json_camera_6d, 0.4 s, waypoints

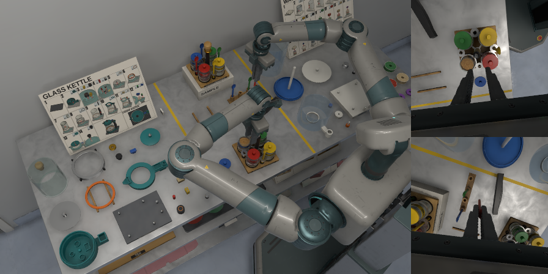R 218 -257 1702, 0 51 86, 62 68 -40, 6. L 180 1 1563, 0 52 86, 44 77 -46, 30. Base. Camera 2291, 0 -51 -86
{"right": {"position": [0.218, -0.257, 1.702], "rotation": [0.785, -0.530, 0.321, 0.619, 0.675, -0.400], "gripper": 0.006}, "left": {"position": [0.180, 0.001, 1.563], "rotation": [0.898, -0.377, 0.225, 0.439, 0.769, -0.464], "gripper": 0.030}, "base": [0.000, 0.000, 0.000]}

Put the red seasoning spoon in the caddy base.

{"right": {"position": [0.222, -0.255, 1.700], "rotation": [0.779, -0.537, 0.325, 0.627, 0.664, -0.406], "gripper": 0.000}, "left": {"position": [0.083, 0.092, 1.640], "rotation": [0.877, -0.411, 0.248, 0.480, 0.750, -0.456], "gripper": 0.030}, "base": [0.000, 0.000, 0.000]}
